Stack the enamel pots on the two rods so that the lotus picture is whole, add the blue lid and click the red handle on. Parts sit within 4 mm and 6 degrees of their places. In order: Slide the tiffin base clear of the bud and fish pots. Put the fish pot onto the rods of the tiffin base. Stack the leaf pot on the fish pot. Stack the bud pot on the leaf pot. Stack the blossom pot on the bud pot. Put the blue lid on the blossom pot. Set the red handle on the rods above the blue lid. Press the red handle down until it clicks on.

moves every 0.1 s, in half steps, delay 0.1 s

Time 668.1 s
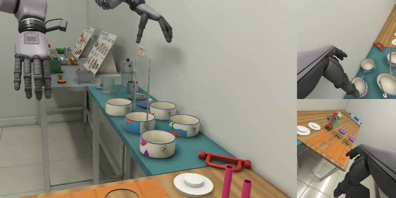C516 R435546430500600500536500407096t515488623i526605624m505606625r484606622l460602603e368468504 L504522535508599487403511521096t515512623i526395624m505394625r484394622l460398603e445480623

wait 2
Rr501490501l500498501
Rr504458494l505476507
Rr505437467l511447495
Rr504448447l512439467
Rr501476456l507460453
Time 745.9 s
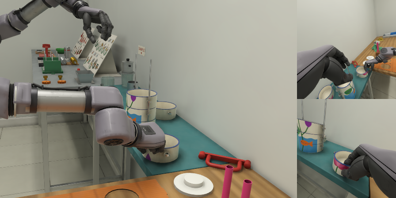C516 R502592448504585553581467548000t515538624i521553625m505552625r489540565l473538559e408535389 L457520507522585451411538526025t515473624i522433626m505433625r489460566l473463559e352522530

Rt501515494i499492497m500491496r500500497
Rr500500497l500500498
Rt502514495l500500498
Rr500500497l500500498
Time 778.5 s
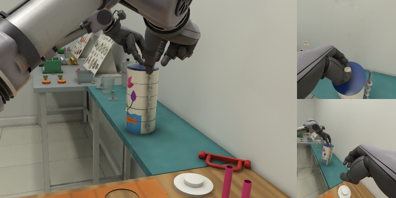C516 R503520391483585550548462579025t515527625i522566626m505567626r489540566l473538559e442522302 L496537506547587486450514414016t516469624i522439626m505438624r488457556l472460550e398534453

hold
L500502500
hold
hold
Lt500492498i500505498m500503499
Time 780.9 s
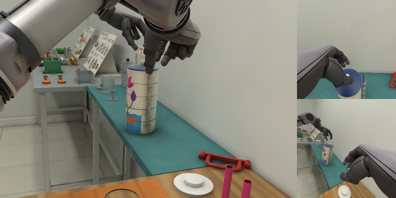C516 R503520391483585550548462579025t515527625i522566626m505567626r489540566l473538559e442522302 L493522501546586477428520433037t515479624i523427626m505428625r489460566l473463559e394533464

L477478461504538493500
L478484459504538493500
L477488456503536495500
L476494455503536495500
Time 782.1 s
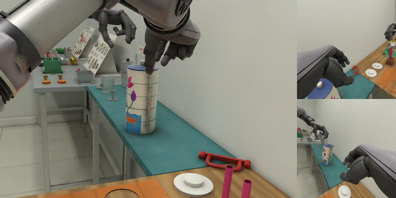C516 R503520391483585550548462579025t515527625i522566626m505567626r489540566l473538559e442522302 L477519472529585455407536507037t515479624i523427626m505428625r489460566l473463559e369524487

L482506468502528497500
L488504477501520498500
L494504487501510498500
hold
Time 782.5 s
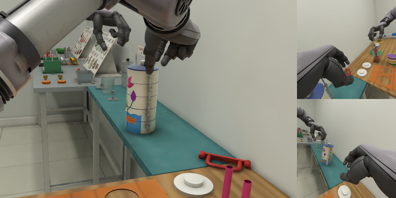C516 R503520391483585550548462579025t515527625i522566626m505567626r489540566l473538559e442522302 L474520466522585452411538525037t515479624i523427626m505428625r489460566l473463559e368523488

L500500500500502500500
hold
hold
B502503500
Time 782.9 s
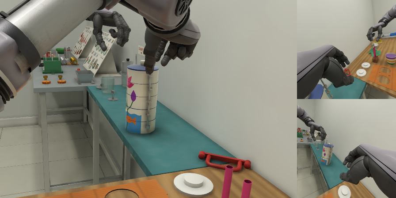C516 R503520391483585550548462579025t515527625i522566626m505567626r489540566l473538559e442522302 L474520466522585452411538526037t515479624i523427626m505428625r489460566l473463559e368522489

B509510500
B518521500
L502498504 B527531500
B535539500
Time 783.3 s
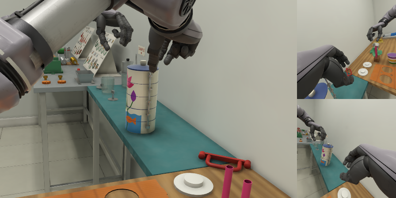C516 R506520397483585550548462579025t515527625i522566626m505567626r489540566l473538559e443522307 L476520473522585452411538526037t515479624i523427626m505428625r489460566l473463559e370522494

B540544500
B542547499
B541546499
B538542500
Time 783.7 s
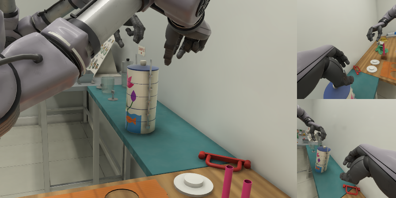C516 R514520421483585550548462579025t515527625i522566626m505567626r489540566l473538559e452522329 L485520496522585452411538526037t515479624i523427626m505428625r489460566l473463559e378523516

B531535500
B524527500
B514516500
B506506500
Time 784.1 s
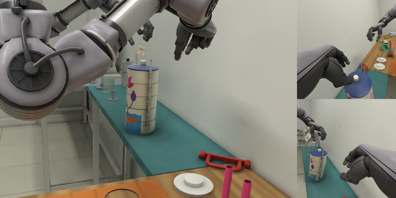C516 R521520440483585551548462579025t515527625i522566626m505567626r489540566l473538559e459522349 L492520515522585452411538526037t515479624i523427626m505428625r489460566l473463559e386522536

hold
hold
hold
hold
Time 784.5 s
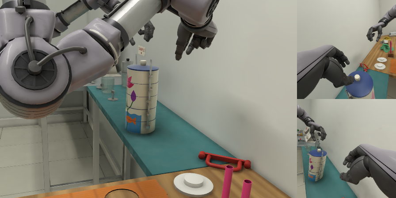C516 R521520440483585550548462579025t515527625i522566626m505567626r489540566l473538559e460522351 L492520515522585452411538526037t515479624i523427626m505428625r489460566l473463559e387523538

hold
R507514500497500498500i500501500
R516532500492498498500t500498500i500502500m500501500
R528556503489496496500
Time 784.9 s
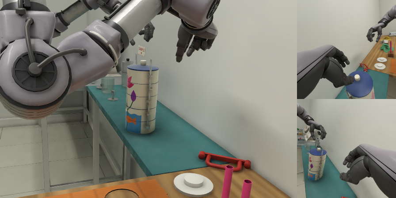C516 R522522440484586549547463580025t515527625i522567626m505567626r489540566l473538559e460523352 L492520515522585452411538526037t515479624i523427626m505428625r489460566l473463559e387523538

R538576502484496492500
R546590502479496492500
R548598501477496491500
R548598501477496491500
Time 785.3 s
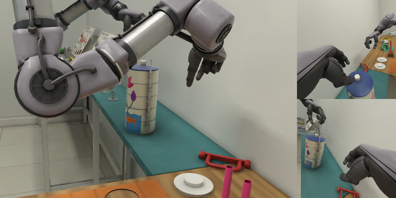C516 R531539440486592538543471586028t515525625i522568626m505568626r489540566l473538559e459529367 L492520515522585452411538526037t515479624i523427626m505428625r489460566l473463559e387523538

R548598501477496491500
R548596501477496491500
R550598502478496489500
R550600502477496488500
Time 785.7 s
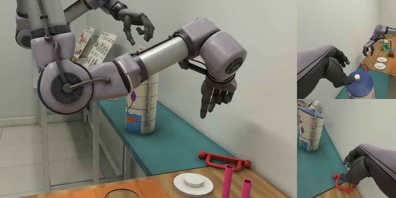C516 R543563440492598521538484591028t515525625i522568626m505568626r489540566l473538559e463532385 L492520515522585452411538526037t515479624i523427626m505428625r489460566l473463559e387523538

R548598501476496490500
R548596501477496491500
R545588499480496490500
R533566499485498491500
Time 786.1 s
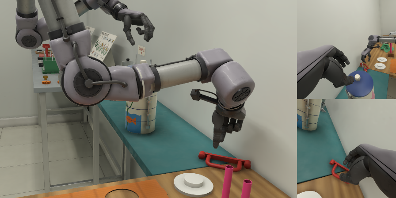C516 R552581439496600507535495594028t515525625i522568626m505568626r489540566l473538559e469531394 L492520515522585452411538526037t515479624i523427626m505428625r489460566l473463559e387523538

R523542500490500494500
R513520498
R505506499
R501500498498500499500
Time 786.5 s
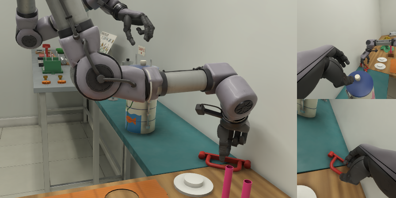C516 R556589439499600500534500594028t515525625i522568626m505568626r489540566l473538559e473529399 L492520515522585452411538526037t515479624i523427626m505428625r489460566l473463559e387523538

hold
hold
R500508500t500503500i500497500m500497500
R500518500t500504499i500498499m500498499
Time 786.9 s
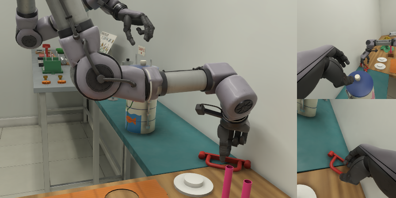C516 R556590439500600500534500594027t515526625i522568626m505567626r489540566l473538559e473529399 L492520515522585452411538526037t515479624i523427626m505428625r489460566l473463559e387523538

R500530500501500498500t500510498i500496499m500495498r500500498l500500499
R503534499t500501500i500499500m500499500r500501500l500500501
R501530498t500505499i500497500m500497499r500500499l500500499
R501518498500502500500t501509498i500495499m500495499r500500497l500500498
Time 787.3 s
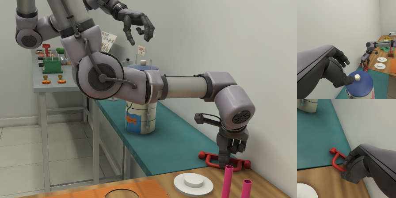C516 R556596439500600500534500594018t515531624i522565625m505564625r489540565l473538559e474529399 L492520515522585452411538526037t515479624i523427626m505428625r489460566l473463559e387523538

R500510500t500499500i500501500m500500501r500500501l500500501
Rt499495501i500501501m500502501
Rr500500502l500500502
hold
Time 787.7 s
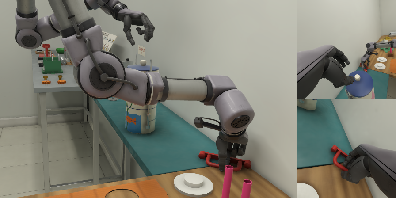C516 R556598439500600500534500594018t515531624i522564625m505563625r489540566l473538560e475529400 L492520515522585452411538526037t515479624i523427626m505428625r489460566l473463559e387523538

Rt500501500i500498500m500498500
R500504500t500505500i500495500m500495500
R500506500i499494500
Rt500504500i499494500m500495500
Rt500504500i499493499m500495500
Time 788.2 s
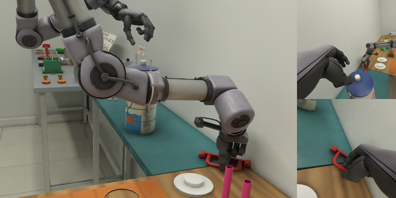C516 R557598440500600501534499594012t515533624i522560626m505560625r489540566l473538560e475528400 L492520515522585452411538526037t515479624i523427626m505428625r489460566l473463559e387522538

Rt500504500i499492499m500495500
Rt500499500i499492499m500500499
Rt500504499i500496499m500498499
Rt501509497i500495498m500496498r500500498l500500498
